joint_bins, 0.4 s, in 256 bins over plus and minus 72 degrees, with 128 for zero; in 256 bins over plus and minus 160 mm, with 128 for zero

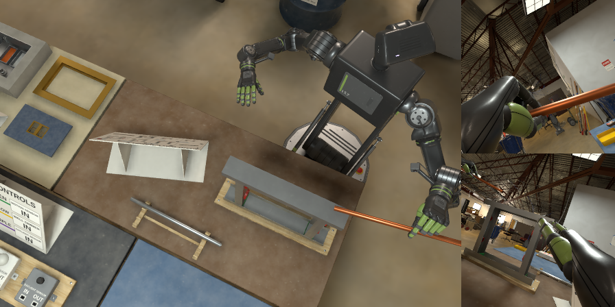R joints -29 32 45 124 122 -60 -46, 330 -301 201, 46 67 -58, 59 27 77, 30, tips 56 104 74, 27 144 97, 4 154 102, -17 145 97, -39 121 88. L joints 39 51 17 126 35 -70 25, 486 406 486, 87 8 -48, -47 -12 -87, 0, tips 16 -38 123, 18 -49 124, 6 -45 63, -10 -43 56, -22 -42 51. Torso joints 421. Base. Camera 1007 166 1710, -28 -25 -93, -66 75 0

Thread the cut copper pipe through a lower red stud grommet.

128 128 128 128 128 128 128 78 128 128 128 128 128 128 128 128 128 128 128 128 128 128 128 128 128 128 128 128 128 128 0 128 128 128 128 128 128 128 128 128 128 128 128 128 128 128 128 103 188 128
